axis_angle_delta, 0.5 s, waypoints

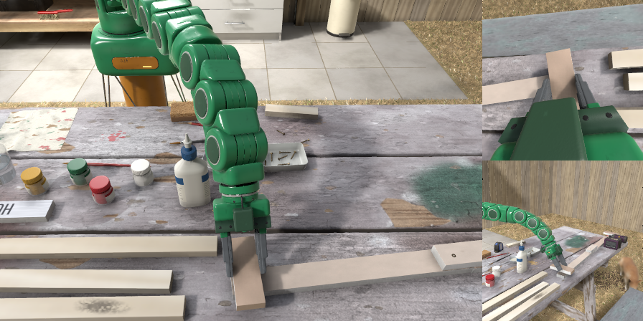R 971 408 58, 57 7 -82, 12 -99 -1, 47. Camera 1330 402 638, -74 0 -67, 0 100 -1

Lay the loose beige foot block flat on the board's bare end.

position: 0.4 -0.2 -0.6; rotation: -0.49 -0.87 0.01 0.2; gripper: 3.8
